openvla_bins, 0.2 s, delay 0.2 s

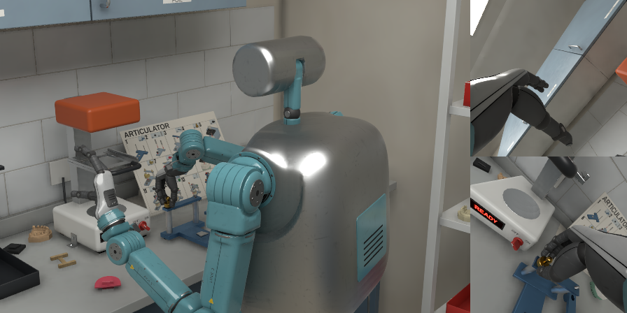R -200 134 1995, 1 95 30, -66 -22 72, 20, tips 15 29 124, 24 64 126, 6 64 125. L -371 37 1586, -80 -37 47, -23 91 33, 96, tips 15 12 123, 21 -106 124, 4 -106 125. Base. Camera 1735, -1 -96 -29

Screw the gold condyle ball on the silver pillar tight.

129 128 128 127 83 113 71 128 126 128 127 130 128 128 129 128 128 128 128 128 128 128 255 128 128 128 128 128 128 128 128 128 128 128 128
